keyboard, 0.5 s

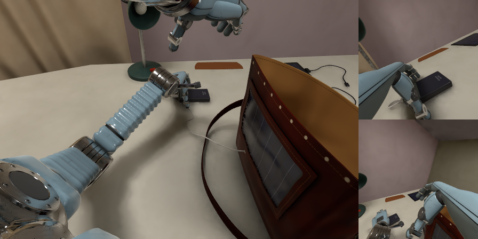R 38 143 399, -22 89 41, 76 -11 64, 104, tips 16 29 127, 25 149 128, 6 150 127, -12 150 122, -28 153 106. L 32 473 645, 30 95 3, -4 5 -100, 108, tips 17 -26 126, 25 -152 127, 6 -152 127, -11 -153 123, -28 -154 104. Camera 495, 0 69 72, 100 0 0

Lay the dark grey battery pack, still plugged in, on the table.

L> a13 r65 s12
